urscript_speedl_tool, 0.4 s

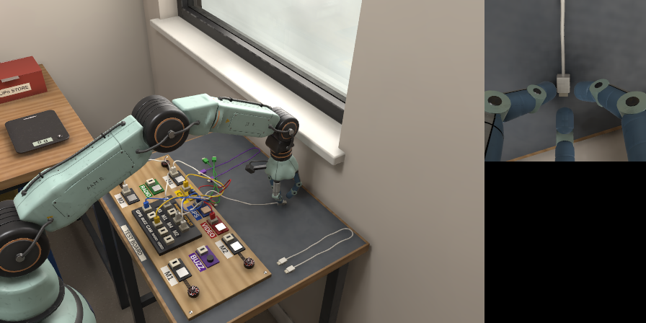R 121 900 1007, 7 100 1, 40 -4 91, 21, tips 0 -18 147, 16 9 147, -16 9 147. Base. Camera 934, 0 61 79, 100 0 0

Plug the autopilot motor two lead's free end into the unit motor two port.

speedl(in_tool([0.015, -0.019, 0.026, 0.00, 0.00, 0.00]), a=5)
rq_move(217)
set_thumb([0.000, 0.000, 0.000])
set_index([0.000, 0.000, 0.000])
set_middle([0.000, 0.000, 0.000])
set_base([0.000, 0.000, 0.000])
